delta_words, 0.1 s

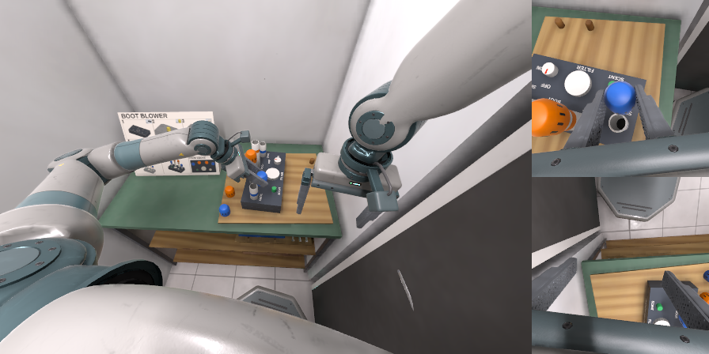R 150 380 193, 0 100 0, -97 0 26, 128. L -15 503 400, 55 82 15, 26 0 -96, 42. Camera 707, 0 78 63, 100 0 0

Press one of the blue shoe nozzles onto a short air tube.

R right 0 L left 33 down 8 away 4 tipaway 0 close 10
